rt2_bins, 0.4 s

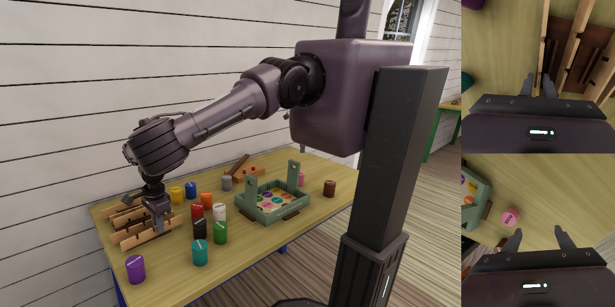R 377 -286 153, 0 0 -100, 64 -76 0, 68. L 364 443 35, 0 0 -100, 100 10 0, 20. Base. Camera -340 669 575, 75 -55 -37, -60 -80 0

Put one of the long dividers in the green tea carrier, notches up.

0 128 128 128 128 128 128 97 128 128 128 129 128 128 215 128 128 128
